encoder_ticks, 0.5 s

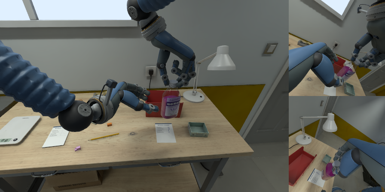R joints 143 1 36 85 -49 -94 140, 642 -176 339, 0 0 -100, -10 -100 0, 27, tips 28 49 197, 42 102 199, 10 102 199, -19 69 90. L joints 132 19 37 135 -1 52 30, 595 -64 271, 22 -86 -46, -97 -25 -1, 84, tips 26 -20 198, 37 -130 199, 7 -130 200, -22 -131 194. Torso joints 329. Camera 109 -5 614, 84 -7 -54, -8 -100 0
3672,2054,2459,3013,1496,983,3645,27,28,49,197,42,102,199,10,102,199,-19,69,90,3555,2270,2473,3587,2039,2642,2387,84,26,-20,198,37,-130,199,7,-130,200,-22,-131,194,329

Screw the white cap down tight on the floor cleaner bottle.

3572,2038,2456,2792,1389,987,3414,11,28,77,188,39,89,195,10,86,192,-19,69,90,3565,2286,2464,3597,2031,2632,2385,85,26,-20,198,37,-130,199,7,-130,200,-22,-131,194,329
